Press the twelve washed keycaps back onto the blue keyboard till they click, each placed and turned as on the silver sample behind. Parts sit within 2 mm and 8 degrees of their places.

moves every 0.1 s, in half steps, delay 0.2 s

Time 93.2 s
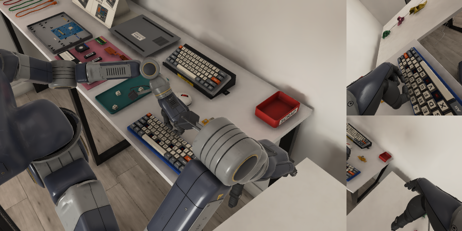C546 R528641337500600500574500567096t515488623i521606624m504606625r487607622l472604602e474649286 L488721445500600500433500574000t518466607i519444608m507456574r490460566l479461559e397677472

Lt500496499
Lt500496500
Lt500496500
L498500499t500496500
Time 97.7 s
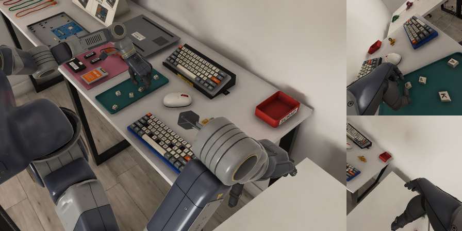C546 R528641337500600500574500567096t515488623i521606624m504606625r487607622l472604602e474649286 L454729511500600500422500562011t518472606i518435608m506457574r490460566l479461560e376673484

hold
L498500499i501505500
Li500505500
Lt500499500i500505500
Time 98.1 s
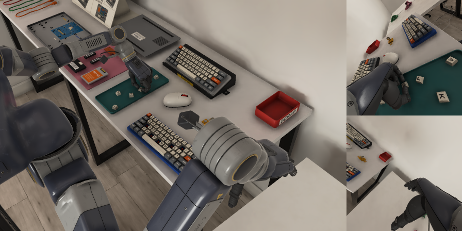C546 R528641337500600500574500567096t515488623i521606624m504606625r487607622l472604602e474649286 L454731511500600500422500562004t518467606i518439608m506457574r490460566l479461560e376674483

Lt500502500i500501500
Lt500498498i500502498m500500499r500500499l500500499
Lt501496497i501504497m500500497r500500497l500500497
Lt501493497i501507496
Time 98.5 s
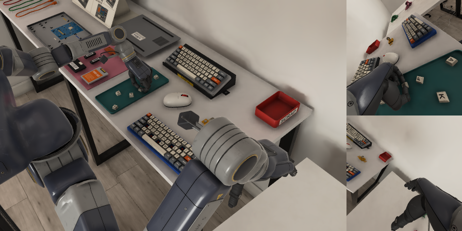C546 R528641337500600500574500567096t515488623i521606624m504606625r487607622l472604602e474649286 L454731511500600500422500562003t517468606i518442608m506457574r490460566l479461560e376674483

Li501507497m500500497r500500497
Lm500500497r500500497l501499498
Lm500500497l501499498
Lm500500497r500500497l501499498
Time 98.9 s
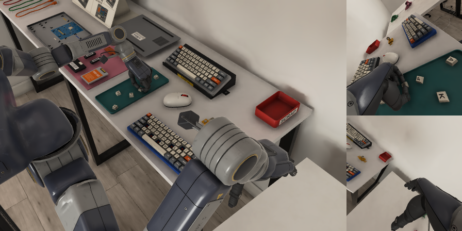C546 R528641337500600500574500567096t515488623i521606624m504606625r487607622l472604602e474649286 L454731511500600500422500562003t518467606i518441608m506457571r490460563l479460557e376674483

L498498499m500500497r500500497l500500498
L498486499
L499472497m500500497r500499497l500500498
L499468491500496500500
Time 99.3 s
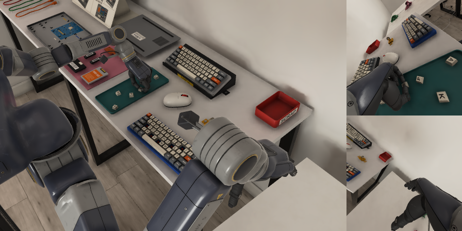C546 R528641337500600500574500567096t515488623i521606624m504606625r487607622l472604602e474649286 L454731511500600500422500563003t518467606i518442608m506456567r490460559l479460554e376673483

L501468477500488500500t500494497m500500497l500499498
L510468447500470500500e460528483
L520466419500454500500m500499498r499499499
L524468399500446500500
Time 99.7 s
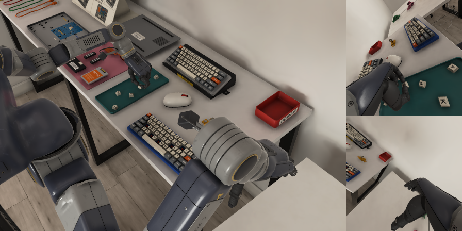C546 R528641337500600500574500567096t515488623i521606624m504606625r487607622l472604602e474649286 L455724507500600500418500557003t518467607i518442608m506456564r491459557l479459552e370676482

L527470392500442500500
L529480388498440499500m500499500r500498499
L531492387499438497500
L531498387499436497500
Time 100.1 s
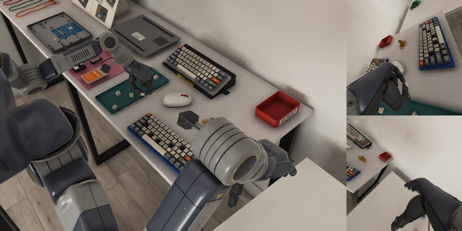C546 R528641337500600500574500567096t515488623i521606624m504606625r487607622l472604602e474649286 L461718486499600501402499519003t518467607i518442608m506455563r490458556l478459552e365687470

L529498388500436500500
L528500390500436500500
L527502392500438500500
L524510404500444500500e565498480
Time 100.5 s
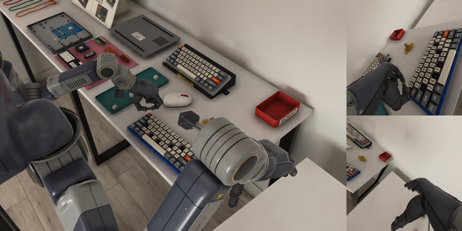C546 R528641337500600500574500567096t515488623i521606624m504606625r487607622l472604602e474649286 L468717461500600500404500473004t518467607i518442608m506455563r490457556l478459551e371695457

L520520417501450498500e565492486
L514522443501464498500
L507520468500480500500
L501512487500492500500
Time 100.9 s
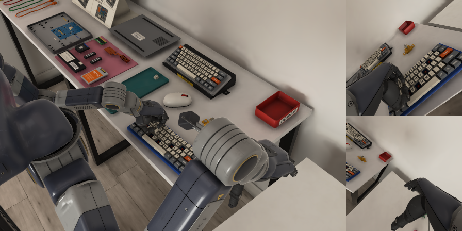C546 R529641337500600500574500567096t515488623i521606624m504606625r487607622l472604602e474649286 L473721440500600501421501438004t518467607i518442608m506455563r490457556l478459551e384695453

hold
L498500499498500499500
hold
hold
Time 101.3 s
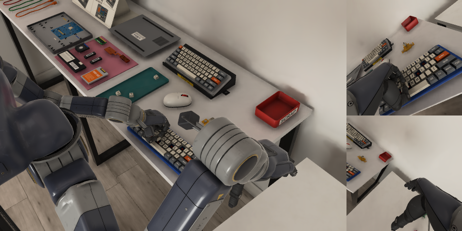C546 R528641337500600500574500567096t515488623i521606624m504606625r487607622l472604602e474649286 L474723438500600501425501433004t518467607i518442608m506455563r490457556l478459551e385695452

L498506499t499496497i501506497l500500499
L498516499500498500500t499497498i501505498
L498516499i501504498m500500501r500500501l501500500
L498510499t500498498l500500501
